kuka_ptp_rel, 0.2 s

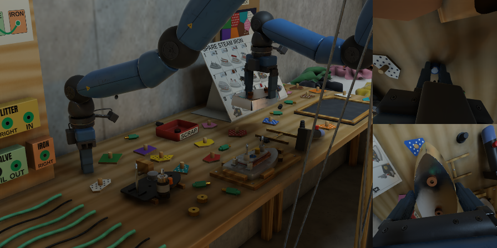R joints -19 15 92 0 -107 -82, 500 -75 142, 0 0 -100, -98 -18 0, 90. L joints 37 33 41 0 -74 45, 499 525 15, 0 -1 -100, 99 -15 0, 21. Torso joints 845. Base. Camera -649 843 536, 83 -46 -33, -49 -87 -2

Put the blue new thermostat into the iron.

R: PTP_REL {A1 0.02, A2 -0.04, A3 0.07, A4 0.01, A5 -0.02, A6 -0.02}
R: GRIP(79.6)
L: PTP_REL {A1 -0.23, A2 -2.05, A3 6.24, A4 -0.02, A5 -4.16, A6 -1.26}
L: GRIP(14.8)
